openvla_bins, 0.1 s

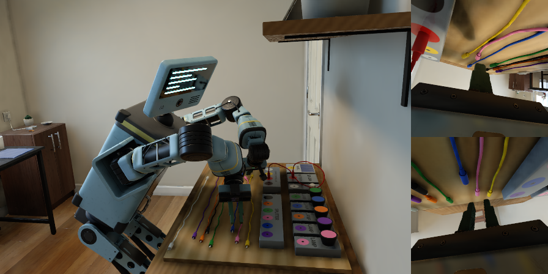R 105 278 1144, 2 83 -55, 100 -4 -3, 19. L 197 163 1574, -10 48 87, -98 10 -17, 0. Base. Camera 631, -6 -97 -25

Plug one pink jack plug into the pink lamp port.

129 136 123 129 137 130 44 127 132 138 128 131 129 44 128 128 128
